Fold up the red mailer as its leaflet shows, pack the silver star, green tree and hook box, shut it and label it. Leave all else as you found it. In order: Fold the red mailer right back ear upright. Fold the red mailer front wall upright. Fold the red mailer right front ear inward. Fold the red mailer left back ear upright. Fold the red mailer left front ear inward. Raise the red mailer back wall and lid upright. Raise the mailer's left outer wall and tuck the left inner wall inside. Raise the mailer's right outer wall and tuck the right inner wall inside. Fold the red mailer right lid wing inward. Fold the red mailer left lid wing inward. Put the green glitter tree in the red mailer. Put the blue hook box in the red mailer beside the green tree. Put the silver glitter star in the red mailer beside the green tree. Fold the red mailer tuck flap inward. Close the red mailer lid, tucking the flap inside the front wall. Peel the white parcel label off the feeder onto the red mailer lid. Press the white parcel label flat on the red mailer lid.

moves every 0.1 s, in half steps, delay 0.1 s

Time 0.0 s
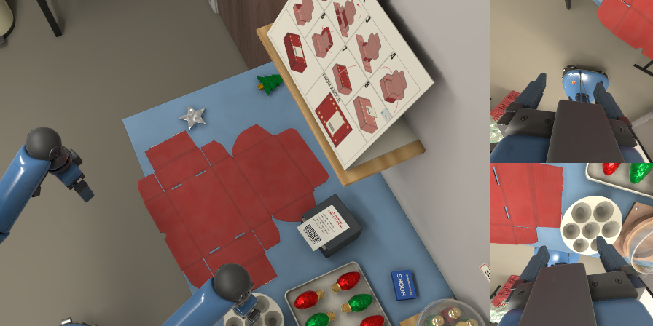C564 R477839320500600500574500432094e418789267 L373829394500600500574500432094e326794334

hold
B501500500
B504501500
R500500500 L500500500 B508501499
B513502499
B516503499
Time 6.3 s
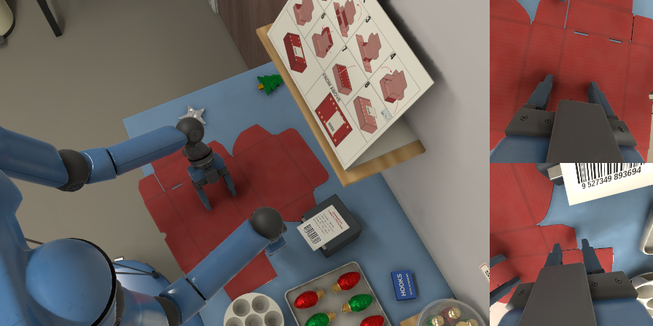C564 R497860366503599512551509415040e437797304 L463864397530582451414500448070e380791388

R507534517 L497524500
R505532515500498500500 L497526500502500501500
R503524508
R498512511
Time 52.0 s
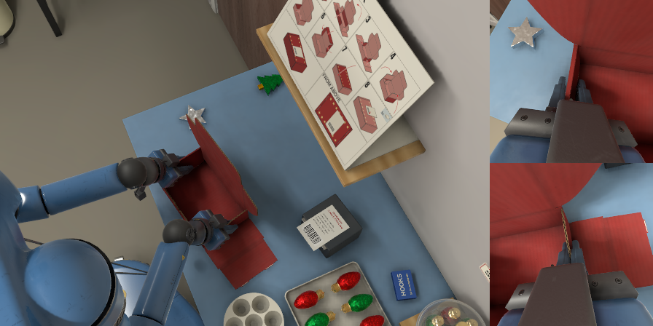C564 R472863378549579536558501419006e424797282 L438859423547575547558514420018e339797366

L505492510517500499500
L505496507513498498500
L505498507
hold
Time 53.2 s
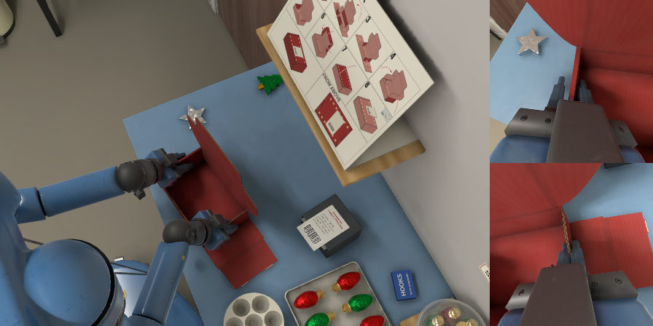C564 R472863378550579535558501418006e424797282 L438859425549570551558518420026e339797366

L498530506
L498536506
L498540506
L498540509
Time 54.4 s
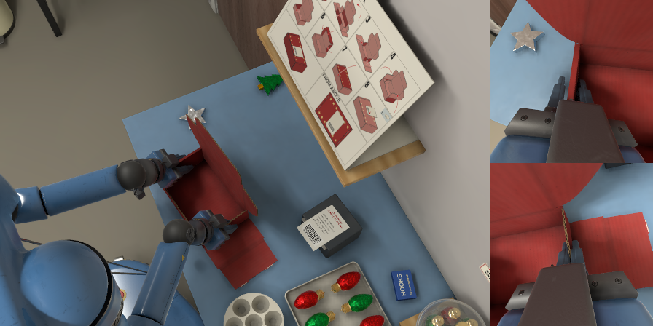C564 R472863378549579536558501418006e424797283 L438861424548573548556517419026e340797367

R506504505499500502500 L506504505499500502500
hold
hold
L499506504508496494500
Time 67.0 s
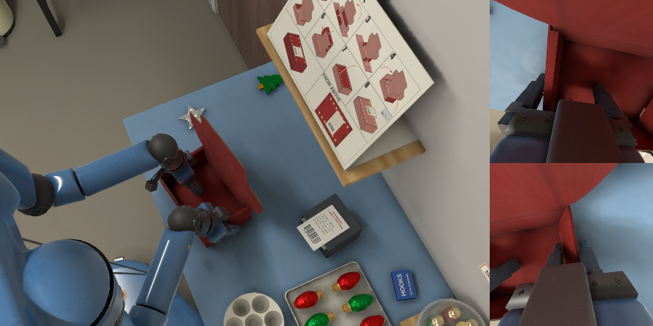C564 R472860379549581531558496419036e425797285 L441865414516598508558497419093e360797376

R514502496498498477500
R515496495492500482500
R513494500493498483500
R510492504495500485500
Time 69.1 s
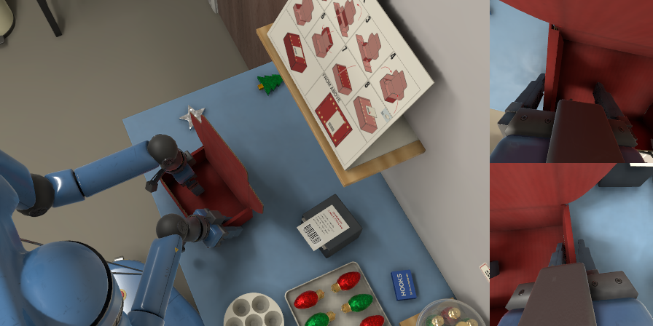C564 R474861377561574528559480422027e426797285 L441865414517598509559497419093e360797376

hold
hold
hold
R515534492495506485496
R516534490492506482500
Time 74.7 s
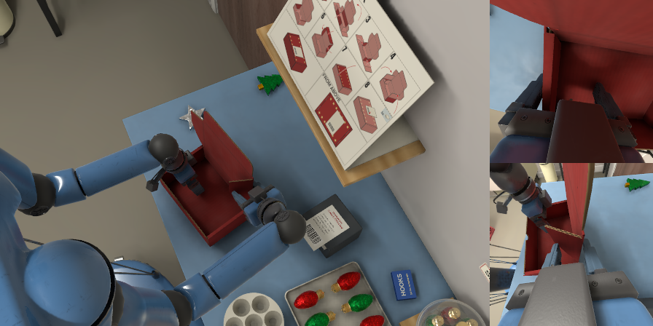C564 R480832393454561564581499559030e444795307 L441865414516598509559497419092e361797376

R502504507
R501504508
hold
hold
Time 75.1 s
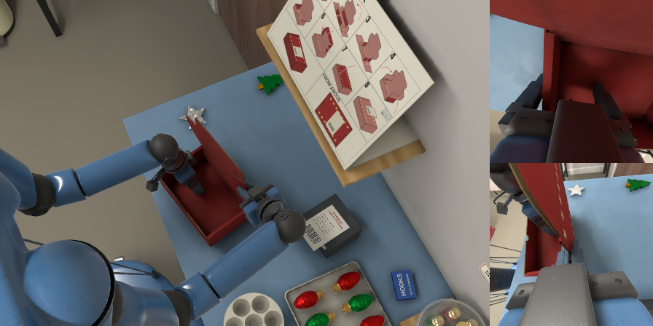C564 R480832393453561564580500560008e444795308 L441865414516598509559498419093e361797376

hold
R502504510500504500496
hold
hold
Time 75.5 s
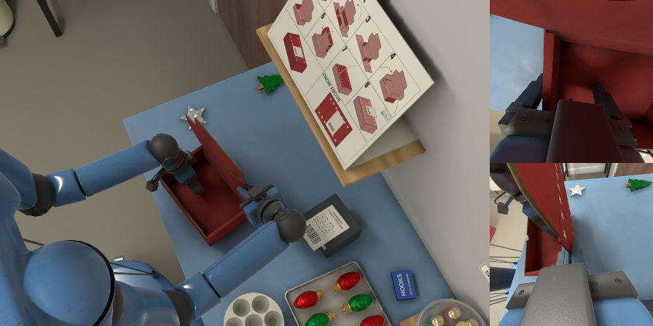C564 R480832393452561563580500560007e444795308 L441865414516598509559498419093e361797376

R504504511500502497540
R505504512498502496540
R505504515498504496540
R508506512498504493540
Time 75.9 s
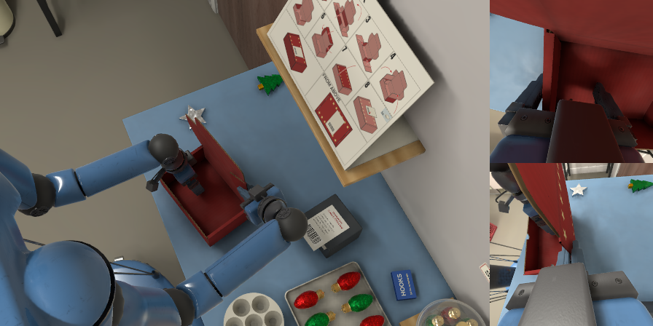C564 R480832393452561562579500561013e445795309 L441865414516598509559498419093e361797376

R512508489495510485540
R517508462491516477540 L492530501
R528506450491518474540 L493504502
R530508447490516475529 L495472503505498504500
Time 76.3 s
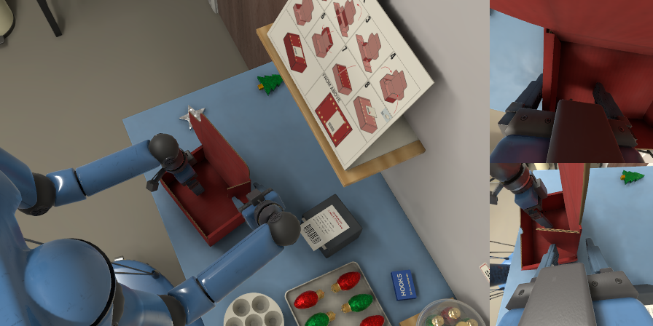C564 R484833387468571563584490554070e438797303 L440865414515599508559498419093e360797376

R495516451483504483500 L502440507506496502500
R456526454472494492500 L500426506504496501500
R439530455469490497500 L499424504
R439532458470488498500 L498430509500500497460
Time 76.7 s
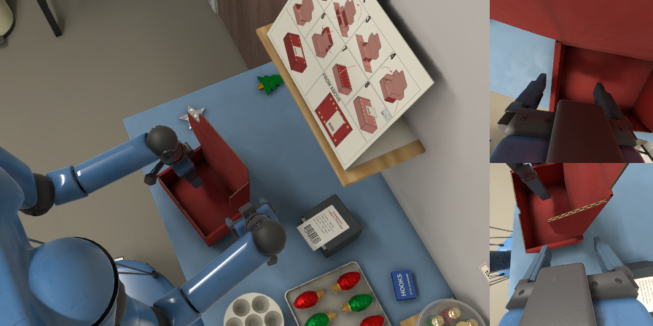C564 R477838376474583548582493557085e431798298 L441850415514598511561500421093e360797375

R451538471477490499500 L495448527503514487460
R466542487484494500500 L489466546507532477460
R481540497 L484476555509542471500
R492536503 L486476556512542468500
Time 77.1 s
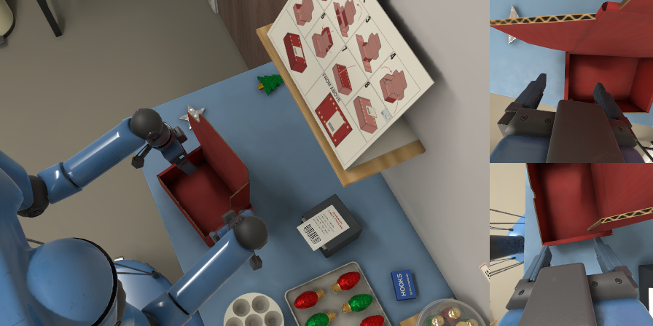C564 R469847372472589536579500561085e428798295 L438841424531595510543495410081e355798374

R497532503 L487476555515542468471
R500526500 L488476553519542469500
R501524498498500499500 L494478556522538469500
L500480558523538467500
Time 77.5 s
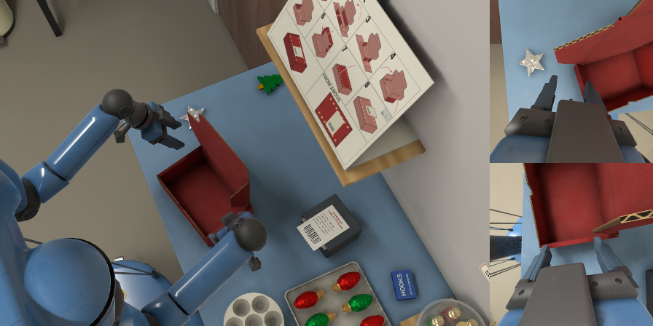C564 R469849372471588537579500562085e429797296 L436835436556582508512501401053e352798372

L507482559525536468500
L513482559526534467500
L520480557529532467500
L528480550530530465500
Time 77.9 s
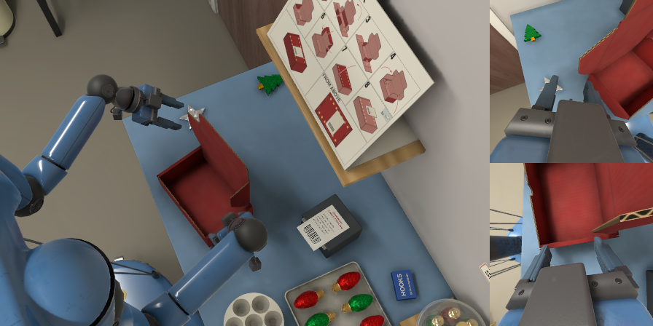C564 R469850372471588537579500562085e428798296 L438830449577563504488521403052e354797377

L542482537530528465500
L551484520529524467500
L538492493518514479500
L518500468
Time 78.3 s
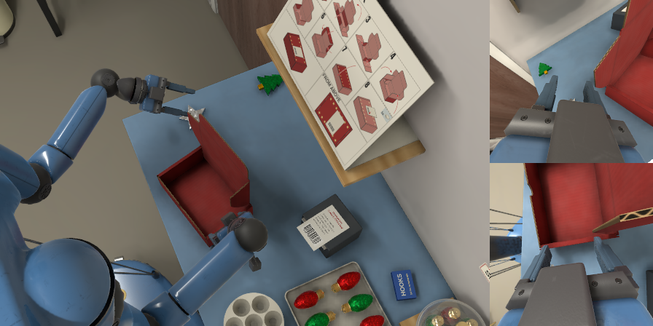C564 R469850372471588537579500562085e428798296 L446827453590543500480543412052e357797382

L495506456
L485510450499504502500
L491514447493512508500
L499514452491520513500
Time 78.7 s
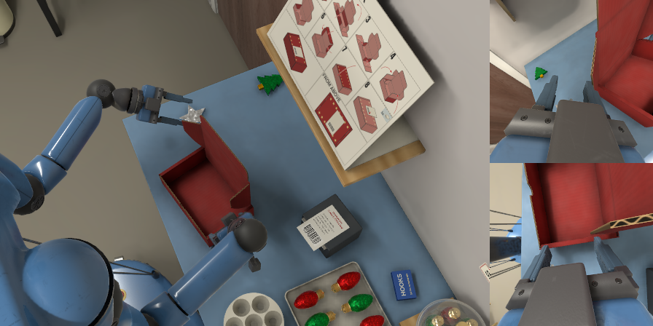C564 R469850372472588537580500560085e428798296 L443827443590544496476542412051e353798375

L507514461486530519500
L513514469481538526500
L519514472478542529500
L525514471478544529500
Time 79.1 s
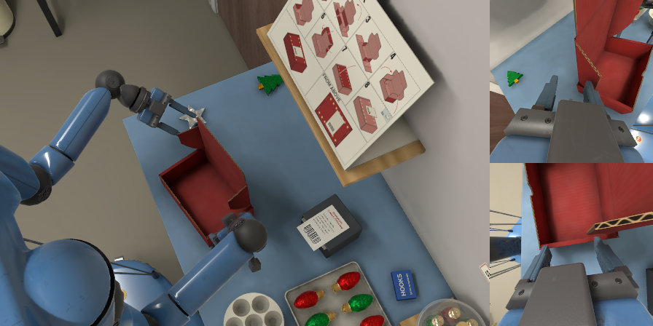C564 R469850372472588537580500561085e428798296 L445830435576556467447524419052e360796386

L531514471479542527500
L535512469481538526500
L540512472486528519500
L545510475492516512460
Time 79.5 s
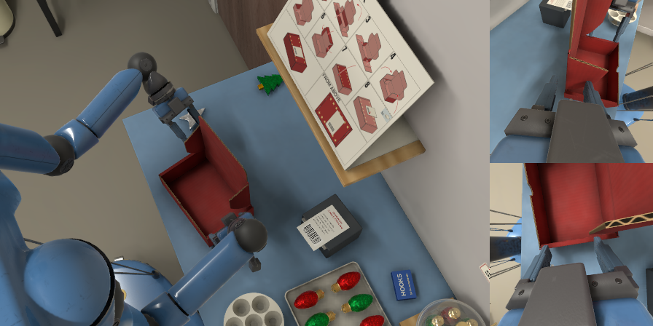C564 R469850372472588537579500561085e428798296 L452832428552561441424502435052e373790400

L532506485496508505460
L514502496500502500460
L506502500500498500462
L506504500
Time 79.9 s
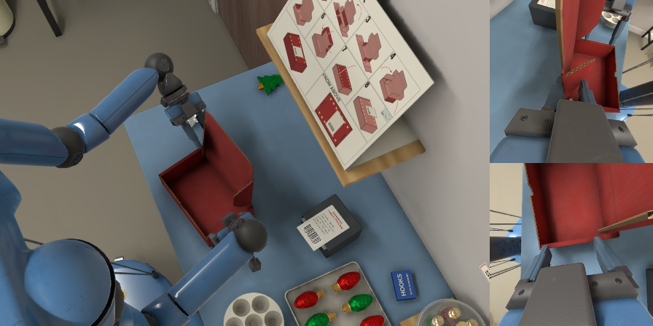C564 R469850372472588537579500561085e428798296 L455833426549561438421500438018e376789402

L507504498
L507504498
hold
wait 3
L508504499503500500540
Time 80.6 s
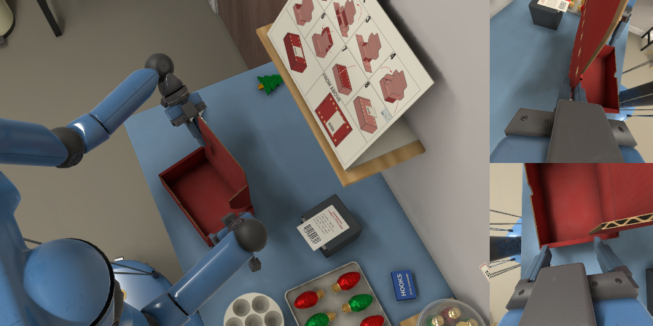C564 R469850372472588537579500561085e428798296 L456833426549561438421500438008e376789402

L508506499503500500540
L510506501503498500540
L506506502506498500540
L487508512514492502540
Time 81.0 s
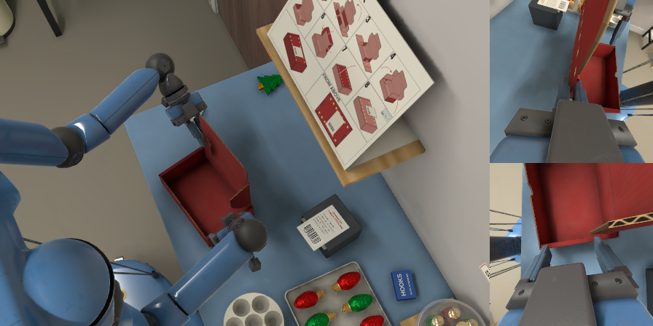C564 R469850372472588537579500561085e428798296 L456833426549562439421501439025e377789401

R498518499 L466508527524484503540
R504492490497500497500 L458506540528482501540
R514464483497506497506 L458502551526482501531
R540448490498526499500 L468494570512466505500
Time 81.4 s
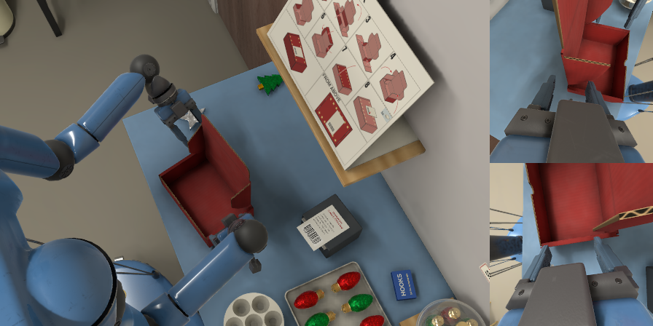C564 R471846370473589537581500559085e427798295 L448834434554573459429513430074e368793394

R561454494498548499500 L479486588499450507500
R569460496498558499500 L486482596495444506500
R572460496500558500500 L486482596495444506500
R572460496501558498500 L484484598495444506500
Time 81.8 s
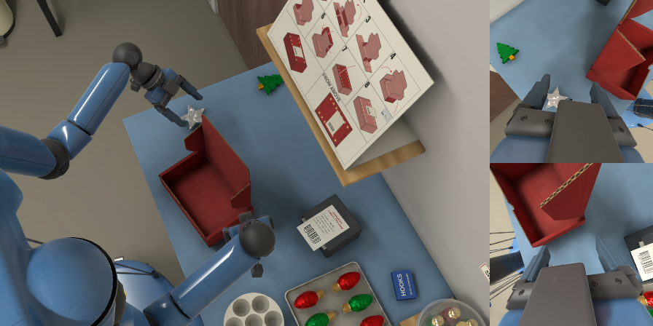C564 R485836369490589544597500522091e429798296 L444830455563575481462508408079e366793397

R571462495500558500500 L484482598495442506500
R571462495500558500500 L483482596495442506500
R572462493498558499500 L481482595496444507500
R572462493498558499500 L480482596496444507500
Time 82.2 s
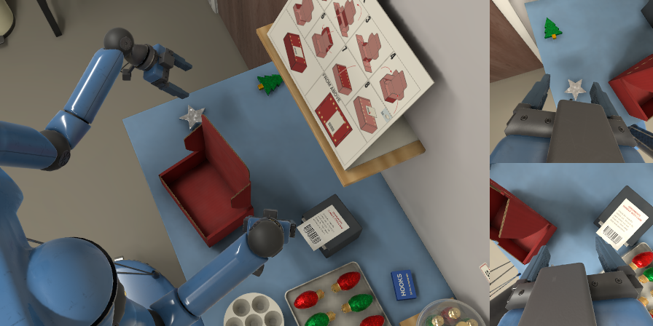C564 R501828368510589544597500477091e432798298 L440826476562578506505503400079e367791402

R572460493501558498500 L480482596495442506500
R570462492500558500500 L478482595495442506500
R569462491500558500500 L477482594495444506500
R569460491500558500500 L477482594495444506500
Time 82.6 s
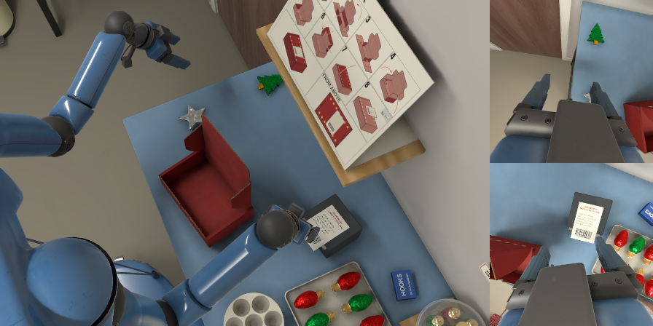C564 R517819366529589535578500437091e439797303 L435822498551582528547500412079e370786411

R569460488500558500500 L478484587495446506500
R569462488500558500500 L487490552498466506500
R562466490500554500500 L497496516
R538478493498534499500 L500500500
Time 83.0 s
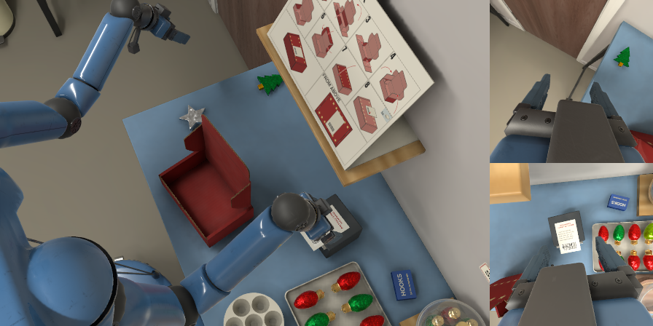C564 R532810364541589520543500410091e450793311 L432820510539584537569500427079e374782417

R511492496
hold
hold
hold
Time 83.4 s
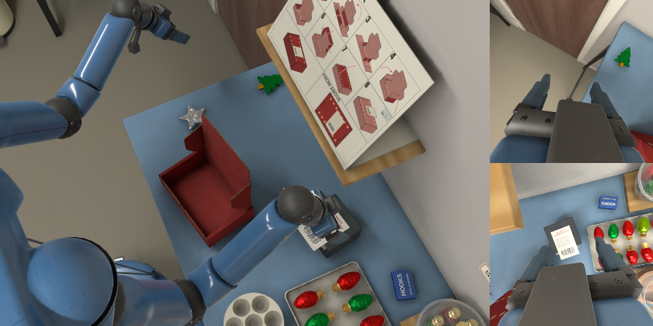C564 R534809363542589517539499408091e451793312 L432820510539584537568500427079e374782417

hold
R498500499 L498498499
R496500499
hold
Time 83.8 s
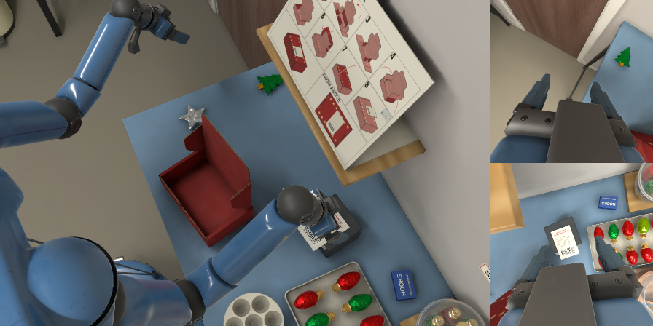C564 R533809363542589517539499408091e451793312 L432820510539584537568501427079e374782417

L498500499
hold
hold
B500500496
B500500483
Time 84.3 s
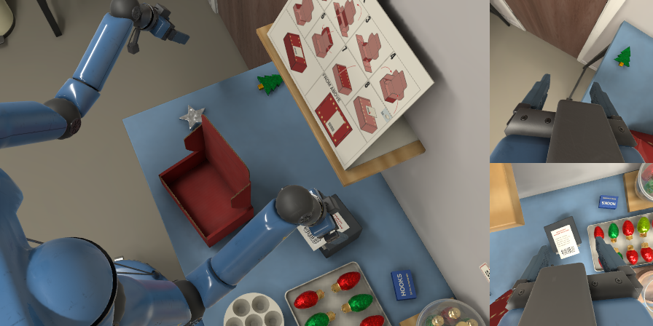C564 R533809363542589517539499408091e451793311 L432820510539584537568500427079e374782417

B499500465
B499501450
B499501442
B499500440
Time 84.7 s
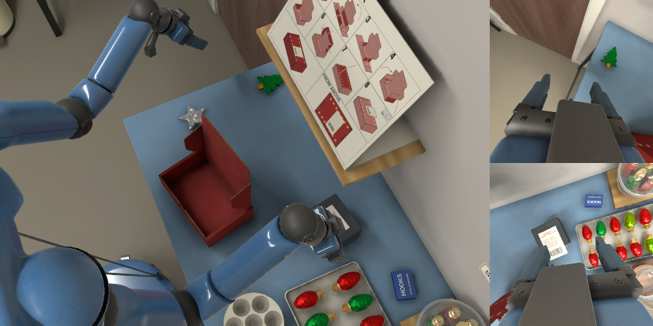C564 R537809344544589512528499404091e448793301 L454820502544584532559500419079e387782416

B499500446
B499500458
B499500474
hold
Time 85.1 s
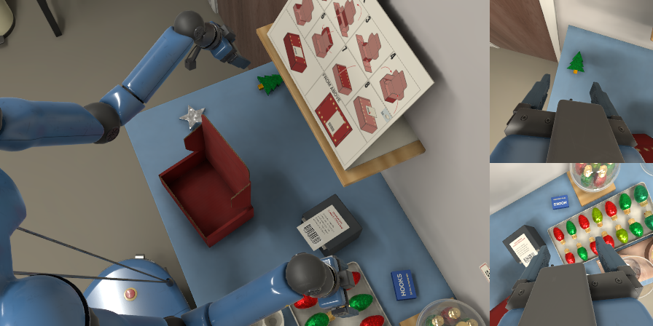C564 R539809317545589505512500401091e445793291 L481820486548584525546501411079e400782413

hold
hold
hold
hold
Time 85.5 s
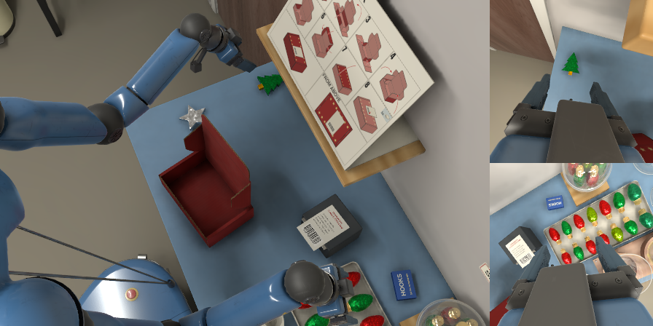C564 R538809318545589505512499401091e445793291 L481820487548584525546500411079e400782413

hold
hold
hold
hold
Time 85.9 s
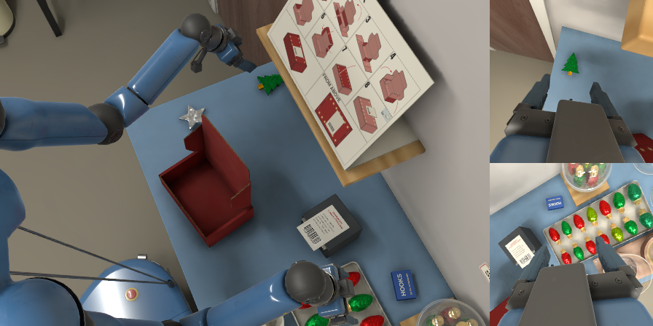C564 R539809318545589505512499401091e445793291 L481820486548584525546501411079e400782413

L500502500
R500508500e500508500 L500508500e500508500
R500522500e500522500 L500520500e500522500
R498534499e500536500 L500532500e500536500
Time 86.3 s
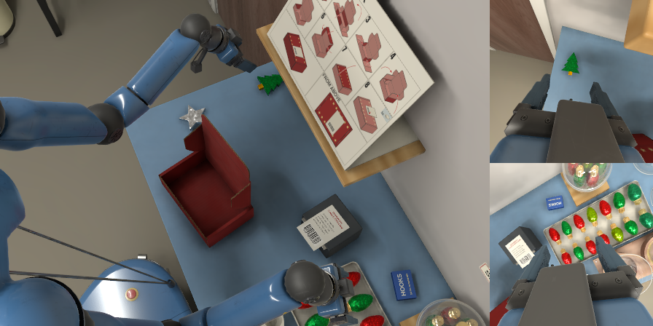C564 R539811318545589505512499401091e445795291 L481821487548584525546500411079e400784413

R500544500e498542499 L500542500e500542500
R500552500e496542499 L500552500e498542499
R500548500e496540499 L500548500e498540499
R500540500e500540500 L500540500e500540500
